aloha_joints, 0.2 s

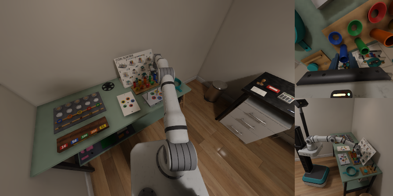R joints 5 72 37 2 60 -6, 857 -63 78, 20 1 -98, -2 100 0, 30. Torso joints 522. Base. Camera 0 139 748, 63 -9 -77, -14 -99 0
[0.085, 1.255, 0.643, 0.027, 1.040, -0.113, 0.27, 0.522, 0.000, 0.000, 0.000]

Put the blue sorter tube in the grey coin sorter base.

[0.085, 1.255, 0.643, 0.027, 1.040, -0.113, 0.21, 0.522, 0.000, 0.000, 0.000]
